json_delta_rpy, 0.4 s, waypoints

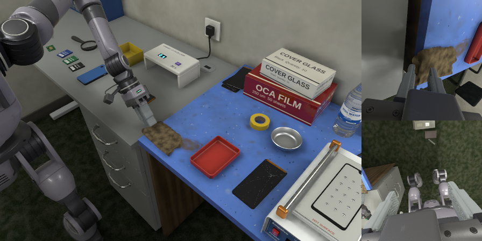R 403 11 392, 0 0 -100, 0 -100 0, 94. L 236 465 22, 62 -1 -79, 79 -2 62, 26. Camera 798 97 667, -53 48 -70, 70 71 -5

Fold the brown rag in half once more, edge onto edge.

{"right": {"position": {"x": 0.0, "y": -0.1, "z": 0.0}}, "left": {"position": {"x": 4.8, "y": -0.1, "z": -5.1}, "grip": 0.00}}
